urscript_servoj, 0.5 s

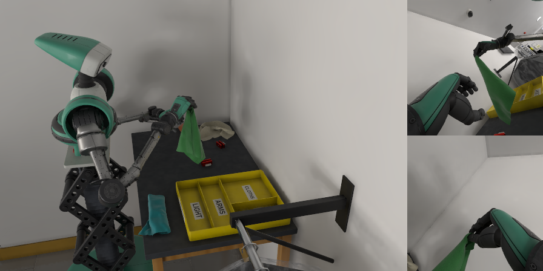R joints 12 44 -17 137 46 -18 8, 443 -47 378, 63 65 -42, 30 30 91, 0, tips 16 41 125, 22 54 126, 4 53 126, -13 47 122, -27 49 109. L joints -15 23 8 115 119 -56 -84, 398 137 190, 45 -76 -47, -24 41 -88, 44, tips 15 -17 124, 21 -76 125, 4 -77 125, -13 -78 122, -27 -79 109. Torso joints 344. Base. Camera 218 -1633 1069, 16 87 -47, 98 -19 -3
servoj([0.2088, 0.7700, -0.2918, 2.3863, 0.8028, -0.3059, 0.1338]) # right
rq_move(255) # right
set_thumb([0.016, 0.041, 0.125]) # right
set_index([0.022, 0.054, 0.126]) # right
set_middle([0.004, 0.053, 0.126]) # right
set_ring([-0.013, 0.047, 0.122]) # right
set_little([-0.027, 0.049, 0.109]) # right
servoj([-0.2577, 0.3965, 0.1448, 2.0139, 2.0715, -0.9793, -1.4728]) # left
rq_move(137) # left
set_thumb([0.015, -0.017, 0.124]) # left
set_index([0.021, -0.076, 0.125]) # left
set_middle([0.004, -0.077, 0.125]) # left
set_ring([-0.013, -0.078, 0.122]) # left
set_little([-0.027, -0.079, 0.109]) # left
set_torso([0.344])
set_base([0.000, 0.000, 0.0000])

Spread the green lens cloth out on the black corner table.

set_thumb([0.017, 0.062, 0.117]) # right
set_index([0.020, 0.042, 0.121]) # right
set_middle([0.005, 0.046, 0.123]) # right
set_ring([-0.013, 0.048, 0.122]) # right
